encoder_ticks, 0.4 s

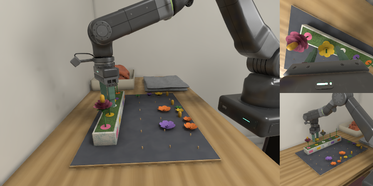R joints -7 55 54 0 70 -16, 713 12 114, 0 0 -100, 38 -92 0, 64. Torso joints 441. Camera 673 522 309, -14 -94 -33, -99 16 -3
1971,2678,2665,2048,2848,1868,64,441

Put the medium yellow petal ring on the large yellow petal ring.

1972,2660,2655,2048,2877,1867,51,441
